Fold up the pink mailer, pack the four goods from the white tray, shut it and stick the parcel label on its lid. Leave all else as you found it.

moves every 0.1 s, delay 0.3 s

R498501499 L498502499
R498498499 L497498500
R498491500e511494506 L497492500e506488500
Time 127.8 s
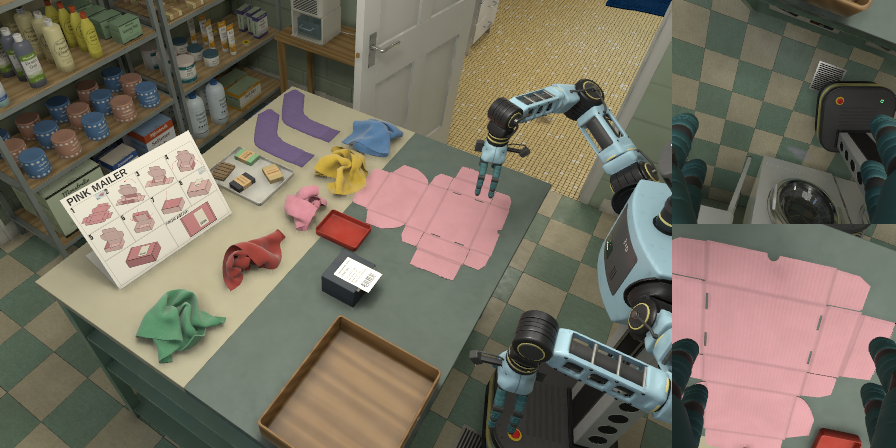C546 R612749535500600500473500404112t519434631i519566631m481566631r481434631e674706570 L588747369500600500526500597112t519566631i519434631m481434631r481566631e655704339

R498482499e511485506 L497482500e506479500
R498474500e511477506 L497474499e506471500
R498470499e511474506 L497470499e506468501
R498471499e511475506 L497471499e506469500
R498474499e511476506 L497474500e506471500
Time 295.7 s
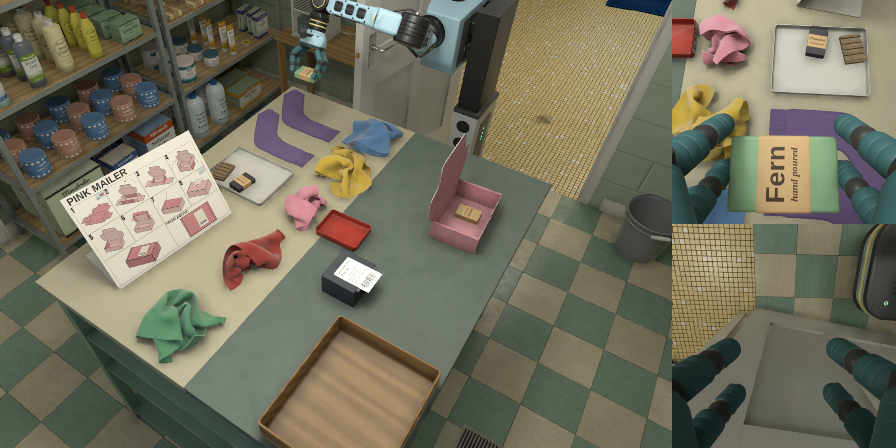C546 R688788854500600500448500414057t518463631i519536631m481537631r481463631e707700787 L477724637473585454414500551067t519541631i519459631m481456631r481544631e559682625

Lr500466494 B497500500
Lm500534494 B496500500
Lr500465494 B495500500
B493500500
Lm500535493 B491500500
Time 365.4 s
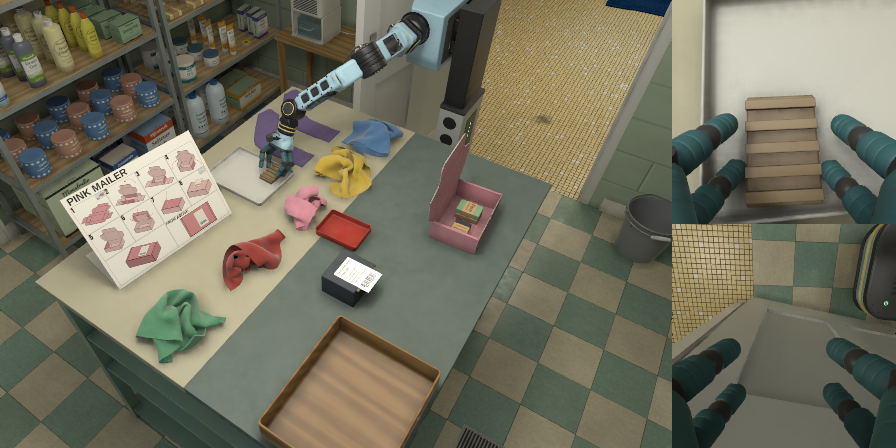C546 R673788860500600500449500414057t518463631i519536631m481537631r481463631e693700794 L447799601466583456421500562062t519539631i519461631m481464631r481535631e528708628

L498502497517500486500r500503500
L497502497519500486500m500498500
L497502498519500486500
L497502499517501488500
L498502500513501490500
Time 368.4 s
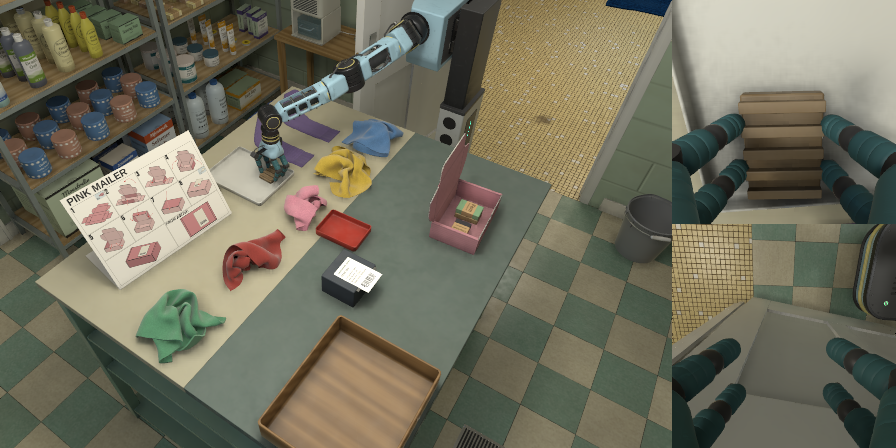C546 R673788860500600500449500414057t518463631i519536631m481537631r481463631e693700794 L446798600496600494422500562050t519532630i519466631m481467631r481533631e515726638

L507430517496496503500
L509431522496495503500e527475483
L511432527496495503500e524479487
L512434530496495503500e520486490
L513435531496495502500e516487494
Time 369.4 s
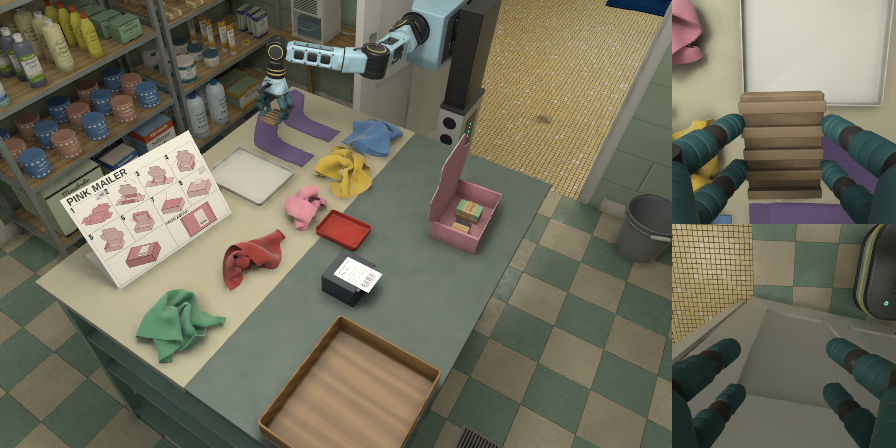C546 R673788860500600500449500414057t518463631i519536631m481537631r481463631e693700794 L452744616490598482415501553050t519532630i519466631m481467631r481533631e532707626

L506469516e497488505
L504481511
hold
L501497502
hold
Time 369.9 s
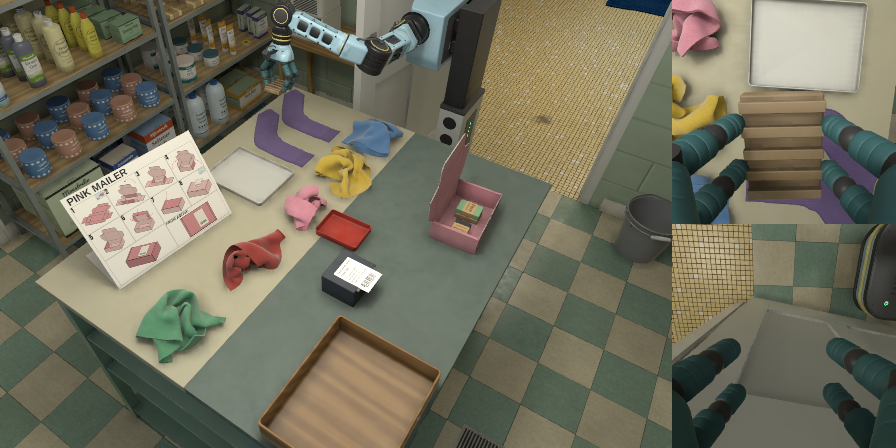C546 R673788860500600500449500414057t518463631i519536631m481537631r481463631e692700794 L455726625488597479413500550050t519532630i519466631m481467631r481533631e531703628

hold
hold
B497500500
B492500500
B485500500
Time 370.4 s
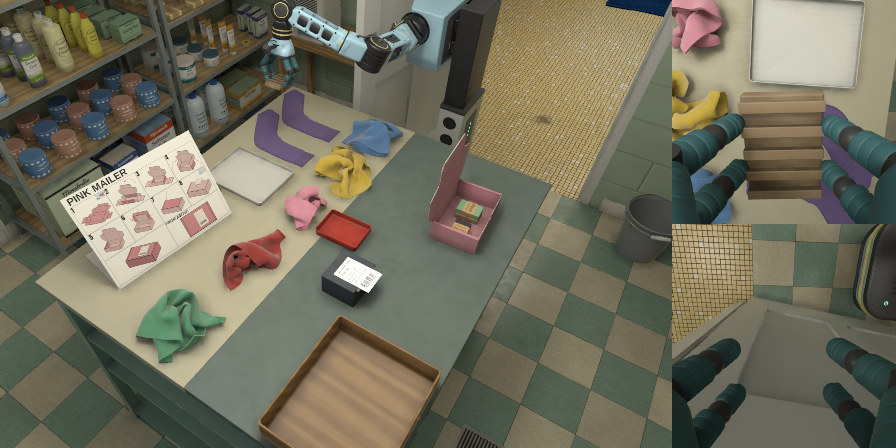C546 R673788860500600500449500414057t518463631i519536631m481537631r481463631e693700794 L455725626488597479413500550050t519532630i519466631m481467631r481533631e531703628

B479499500
B473499500
L503498499 B467499500
B461499500
B456499500
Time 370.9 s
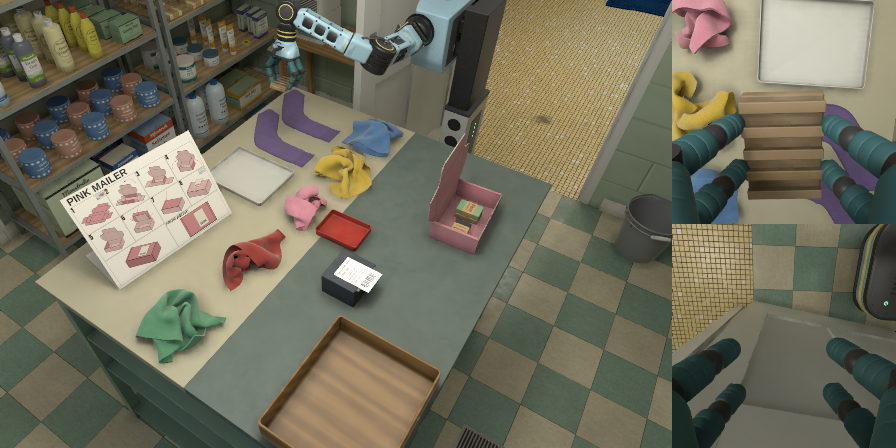C546 R681788855500600500449500414057t518463631i519536631m481537631r481463631e700700790 L464725621488597479413500550050t519532630i519466631m481467631r481533631e538703623

B451499500
B447499500
B443499501
B439499501
B435498500
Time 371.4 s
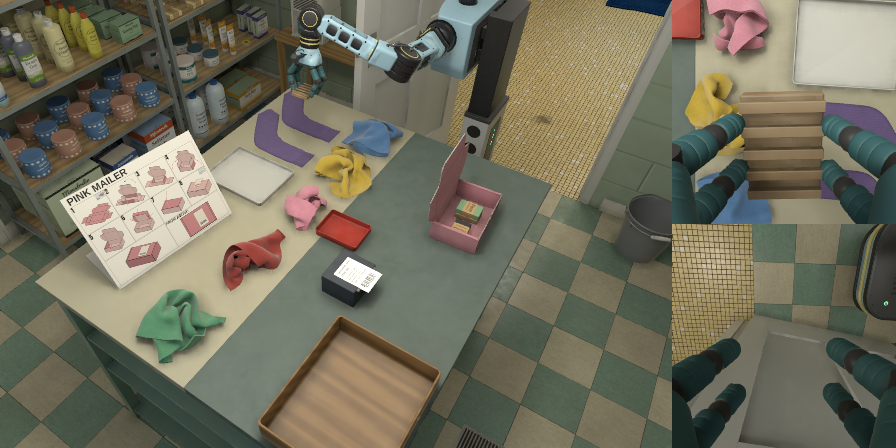C546 R700788843500600500449500414057t518463631i519536631m481537631r481463631e720700777 L482725609489597479413500550050t519532630i519466631m481467631r481533631e558703611

B433498500
B431498500
B429499500
B427499500
B427498500
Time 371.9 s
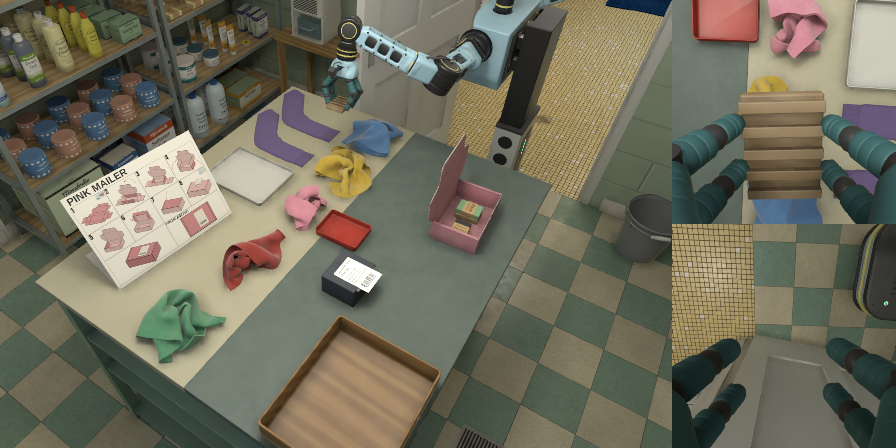C546 R729788825500600500449500414057t518463631i519536631m481537631r481463631e749700760 L512724591488597479413500549050t519532630i519466631m481467631r481533631e587703593

B427498500
B428498501
B429498501
B431498500
B433499500
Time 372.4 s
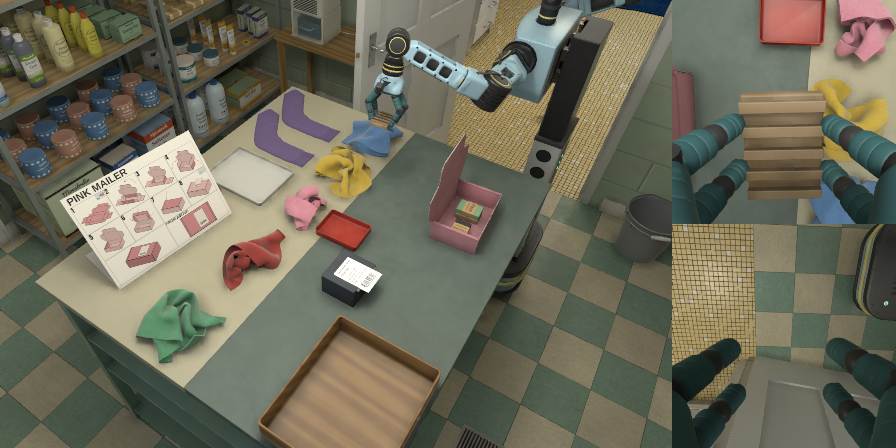C546 R761788805500600500449500414057t518463631i519536631m481537631r481463631e781700739 L544724571488597479413500549050t519532630i519466631m481467631r481533631e619703573

B435499500
B438499500
B442499500
B447499500
B451498500
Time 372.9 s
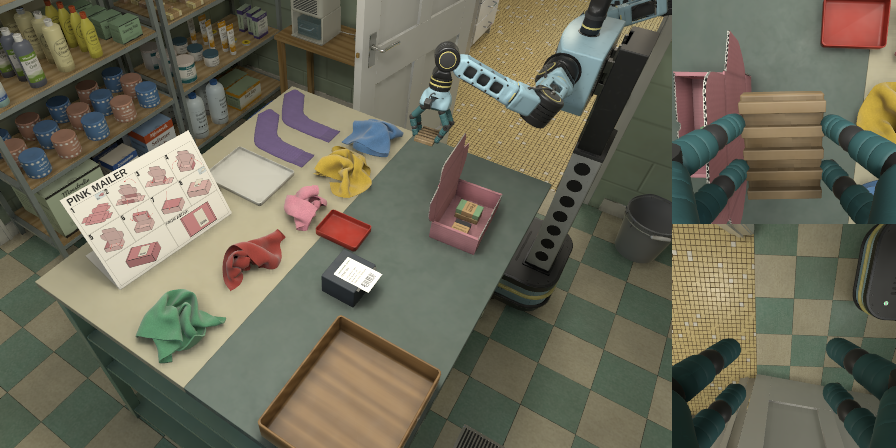C546 R791788787500600500449500414057t518463631i519536631m481537631r481463631e810700721 L574724552488597479413500549050t519532630i519466631m481467631r481533631e649703554

B456498500
B461499501
B466500500
B472500500
B478499500
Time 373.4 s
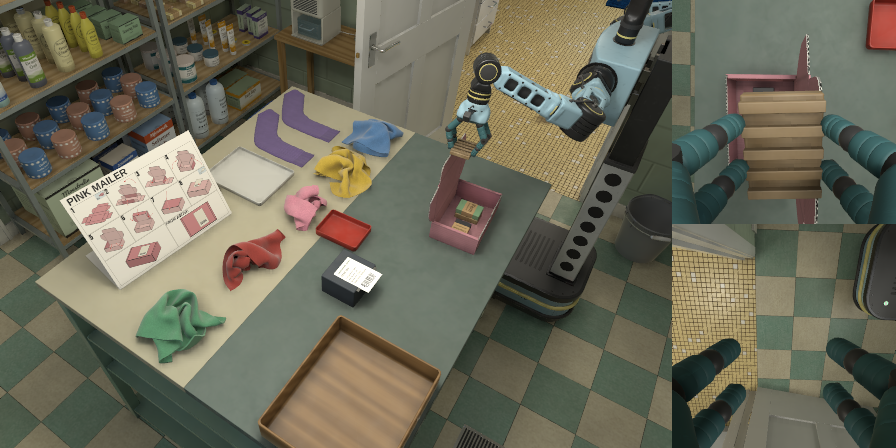C546 R812788774500600500449500414057t518463631i519536631m481537631r481463631e832700708 L596724539488597479413500549050t519532630i519466631m481467631r481533631e670703541

B485499500
B491500500
hold
hold
hold
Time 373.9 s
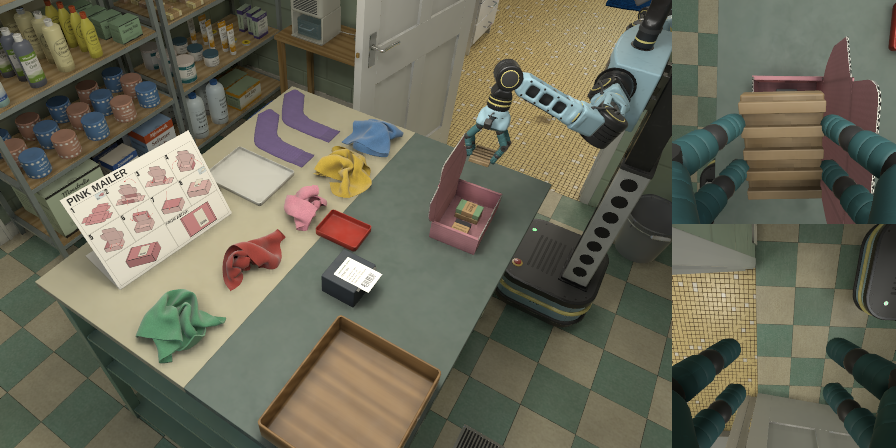C546 R821788768500600500449500414057t518463631i519536631m481537631r481463631e840700703 L605724533488597479413500549050t519532630i519466631m481467631r481533631e679703536

hold
hold
L501513500501500499500e507496498
L499529499503500499500e508494497
L497546499504500498500
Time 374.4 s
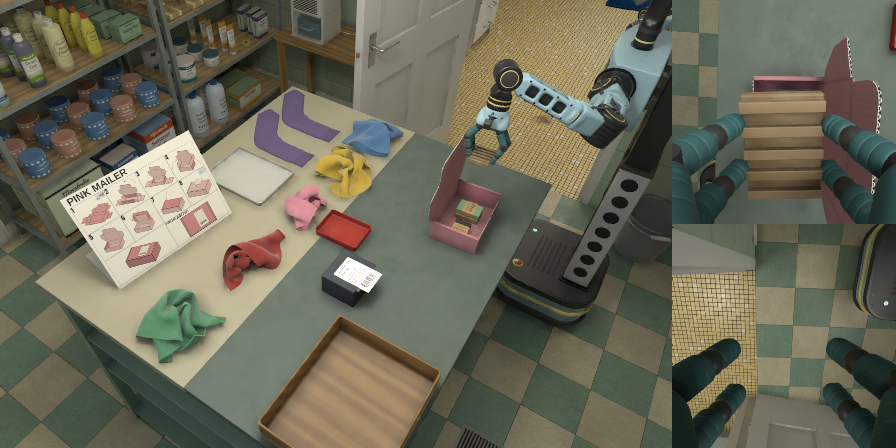C546 R821788768500600500449500414057t518463631i519536631m481537631r481463631e840700703 L604725533488597479413500549050t519532630i519466631m481467631r481533631e679703536

L497555498505500498500
L497560498505500497500
L498561498506500497500
L498562498506500497500
L498562499506500498500
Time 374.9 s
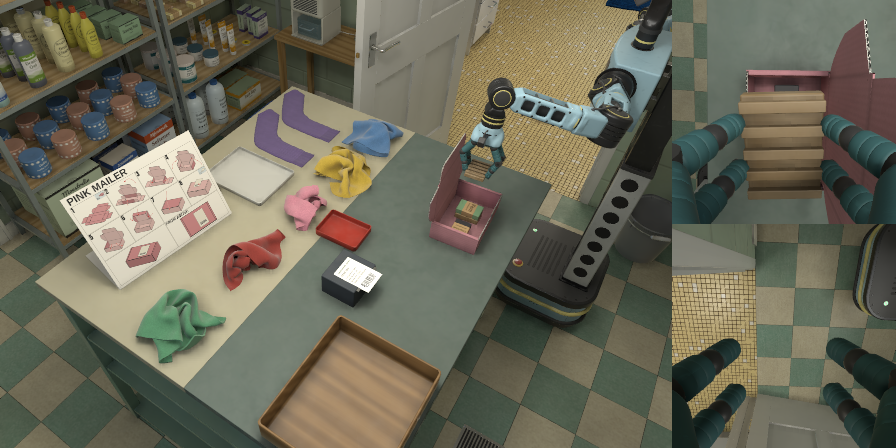C546 R821788768500600500449500414057t518463631i519536631m481537631r481463631e840700702 L603743533491598484413500549050t519532630i519466631m481467631r481533631e682702534

L498562499505500498500
L499562500505500498500
L499562501
L500560501502500499500
L500553501
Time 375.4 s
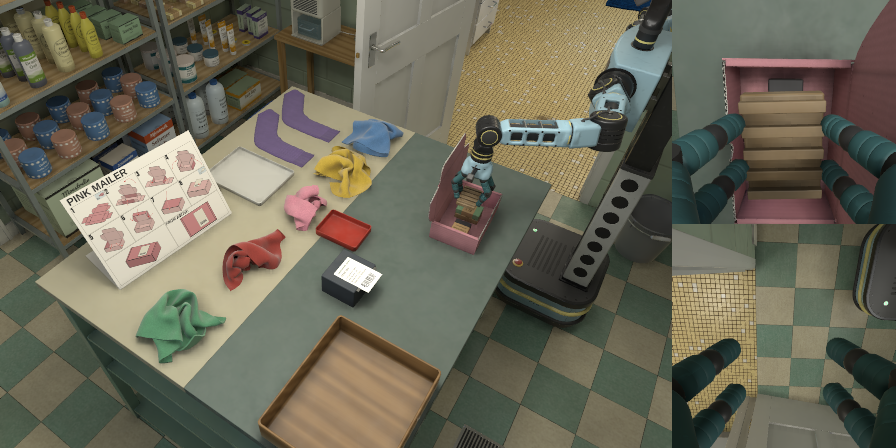C546 R821788768500600500449500414057t518463631i519536631m481537631r481463631e840700703 L602769533496600492413500549050t519532630i519466631m481467631r481533631e680706534

L500544501
L500533501
L500525501
L500516500
L500511500
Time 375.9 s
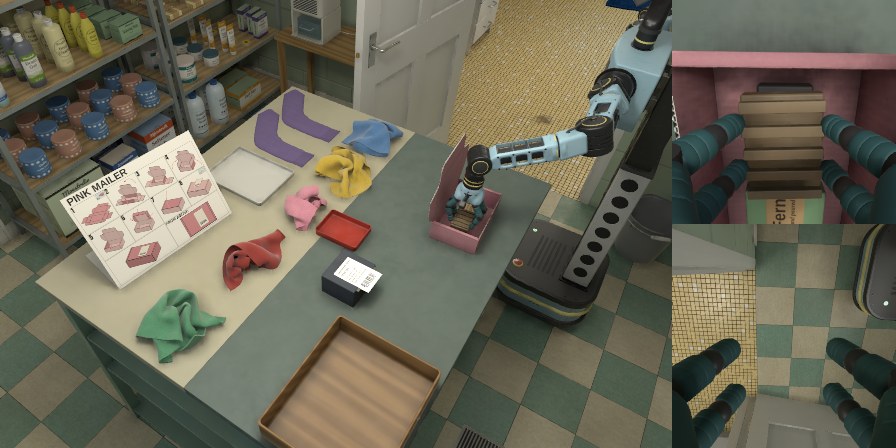C546 R821788768500600500450500414057t518463631i519536631m481537631r481463631e840700703 L602791533497600494413500549050t519532630i519466631m481467631r481533631e676711536

hold
hold
hold
hold
Lt500492499i500513498m500513498r500487498
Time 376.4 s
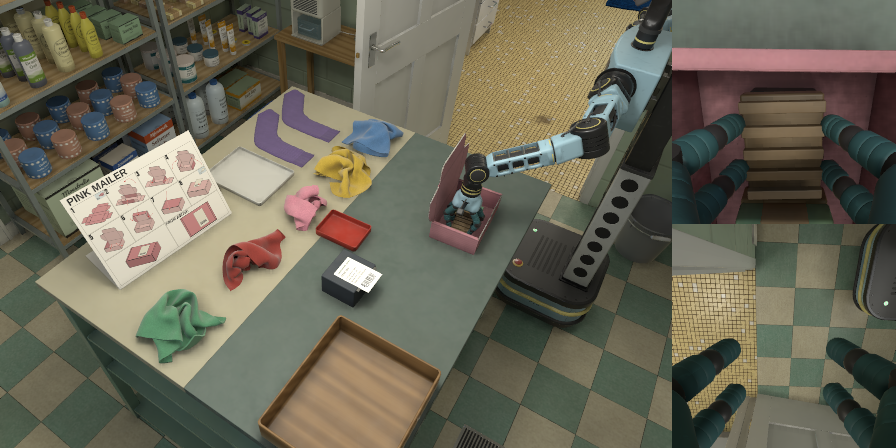C546 R821788768500600500450500414057t518463631i519536631m481537631r481463631e840700703 L602796533497600494413500549050t519532630i519466631m481467631r481533631e675713536

L501500501t500500501i500499500m500499500r500500501
Lt500502500i500498500m500498500r500502500
Lt500504500i500496500m500496500r500504500
Lt500507499i500494500m500494500r500506499
Lt500506500
Li500498500r500503500
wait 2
